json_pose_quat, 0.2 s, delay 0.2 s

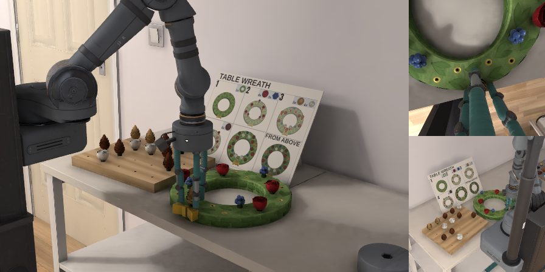R 309 -291 55, 0 0 -100, 49 -87 1, 45. Camera -645 -1271 649, 68 67 -30, 70 -71 1
{"arm": {"position": [0.309, -0.291, 0.055], "rotation": [0.003, 0.967, 0.254, 0.000], "gripper": 0.045}}

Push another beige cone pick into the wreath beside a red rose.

{"arm": {"position": [0.320, -0.272, 0.117], "rotation": [0.000, 0.967, 0.254, -0.001]}}
